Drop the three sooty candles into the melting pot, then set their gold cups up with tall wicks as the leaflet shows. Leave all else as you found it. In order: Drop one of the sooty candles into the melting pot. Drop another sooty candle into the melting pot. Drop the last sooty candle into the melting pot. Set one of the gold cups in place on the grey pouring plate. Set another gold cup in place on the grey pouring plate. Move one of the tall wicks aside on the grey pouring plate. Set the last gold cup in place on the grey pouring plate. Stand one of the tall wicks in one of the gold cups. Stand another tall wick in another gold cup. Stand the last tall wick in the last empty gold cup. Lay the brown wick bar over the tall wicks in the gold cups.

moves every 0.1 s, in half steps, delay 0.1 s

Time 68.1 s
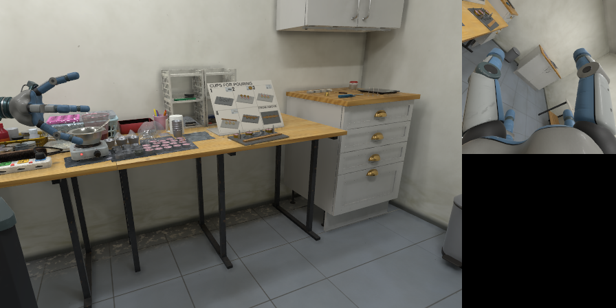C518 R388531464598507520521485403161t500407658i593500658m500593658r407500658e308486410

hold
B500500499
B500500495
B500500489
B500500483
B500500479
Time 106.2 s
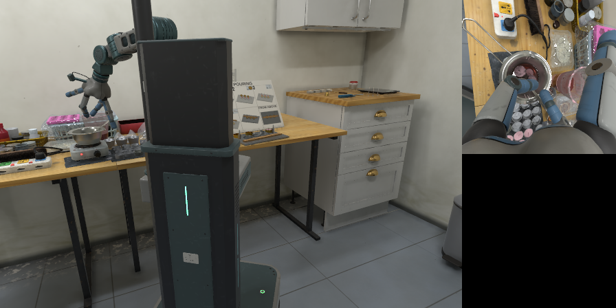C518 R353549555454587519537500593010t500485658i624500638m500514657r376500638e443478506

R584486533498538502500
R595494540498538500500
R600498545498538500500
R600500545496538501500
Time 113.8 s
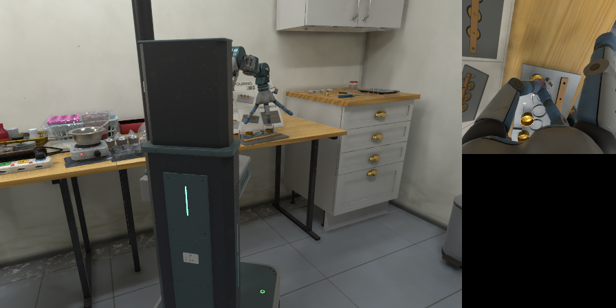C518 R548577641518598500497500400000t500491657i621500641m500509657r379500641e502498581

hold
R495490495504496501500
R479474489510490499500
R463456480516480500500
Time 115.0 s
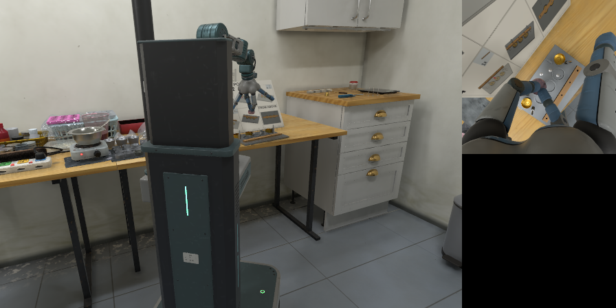C518 R522558629512594531540524412000t500491657i621500641m500509657r379500641e482479546

R420484464503462494500
R420484464503462494500
R422484464503462494500
R421484462503462494500
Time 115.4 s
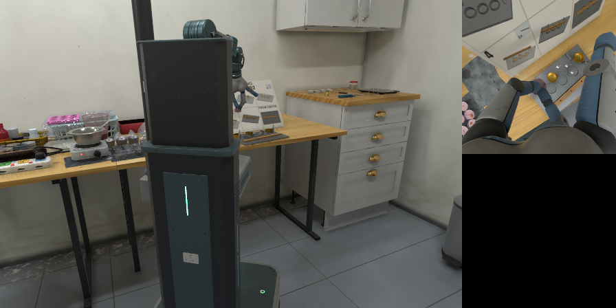C518 R505554621507592538564525428000t500491657i621500641m500509657r379500641e472478533

R419486462503462496500
R419486462505462497500
R420486464505462495500
R418488464505462495500
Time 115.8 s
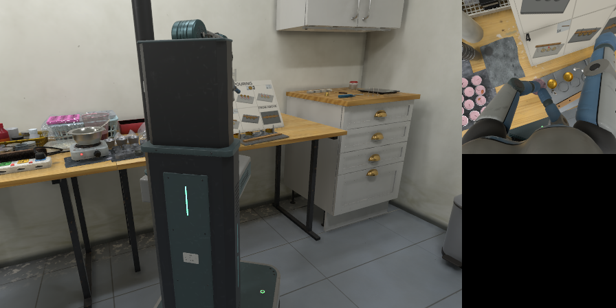C518 R488551613499591542583524449000t500491657i621500641m500509657r379500641e465479520

R417490461503462496500
R415488461503462496500
R415488461505460497500
R415490461505460497500
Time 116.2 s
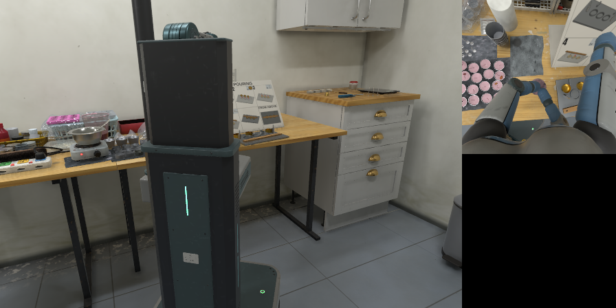C518 R470549605491590543594521475000t500491657i621500641m500509657r379500641e460483508

R417492461505462497500
R415492463505462497500
R413492463505462497500
R413494461505462497500
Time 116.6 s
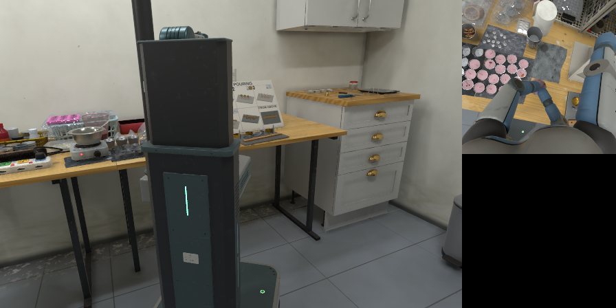C518 R452547597482588543598518503000t500491657i621500641m500509657r379500641e459486498

R411496460505462497500
R409496460505460497500
R409496460505460497500
R409496460504462499500
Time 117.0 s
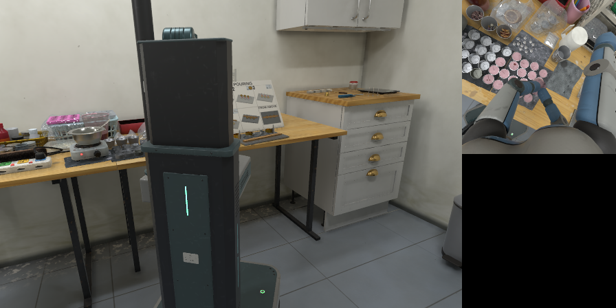C518 R433546589473588540594515531000t500491657i621500641m500509657r379500641e462487493

R409498460504462499500
R409498460506462499500
R407498460506460499500
R405500458504460499500
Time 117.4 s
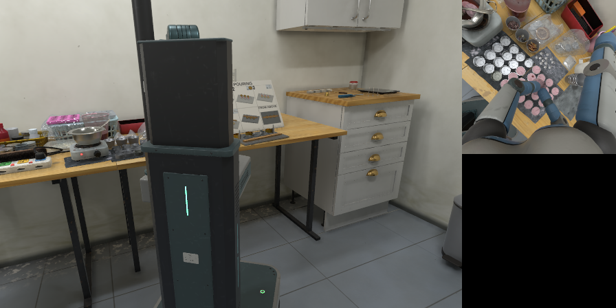C518 R413545580464587534582511556000t500491657i621500641m500509657r379500641e465485493

R405500460504460499500
R407500460506462499500
R407498460506462499500
R407500458504462499500
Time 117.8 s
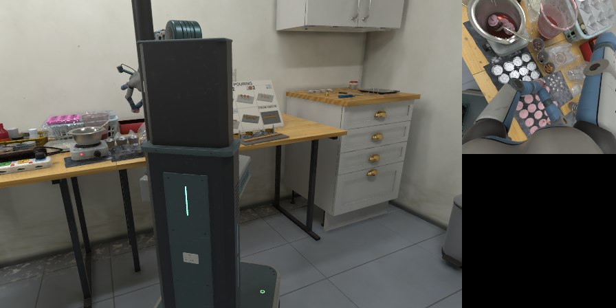C518 R393545572457587526563507578000t500491657i621500641m500509657r379500641e464481498

R407500460504462499500
R407500460506460501500
R407500460506460501500
R409506458504462499500
